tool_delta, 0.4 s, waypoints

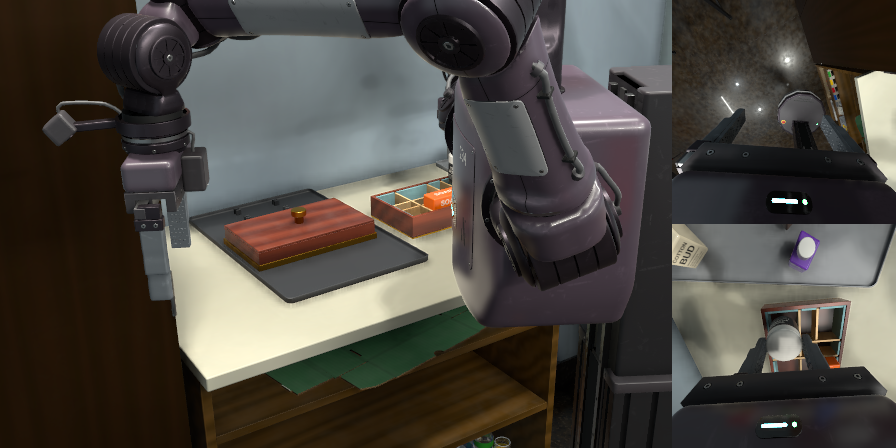R 251 574 1742, 0 100 0, 53 0 -85, 50. L -179 352 761, 0 100 0, -2 0 100, 110. Base. Camera 682, -1 39 92, 100 4 0

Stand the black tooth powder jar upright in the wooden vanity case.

R500501536500500500497 L500500500500500500500 B500500500
